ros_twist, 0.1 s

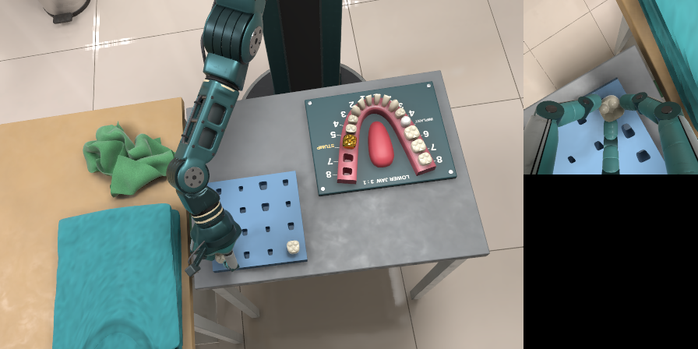R 636 -163 52, 19 -8 -98, -78 -61 -10, 27, tips 0 -22 153, 19 11 153, -19 11 153. Base. Camera 868 64 1110, -36 -13 -92, -3 99 -12

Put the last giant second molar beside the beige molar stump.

twist: {linear: {x: 0.009, y: 0.000, z: 0.088}, angular: {x: 0.00, y: 0.00, z: 0.00}}
gripper: {position: 0.011}
thumb: {thumb_x: 0.000, thumb_y: -0.018, thumb_z: 0.004}
index: {index_x: 0.035, index_y: 0.017, index_z: 0.016}
middle: {middle_x: -0.018, middle_y: 0.019, middle_z: 0.015}
cmd_vel: {linear: {x: 0.000, y: 0.000}, angular: {z: 0.00}}
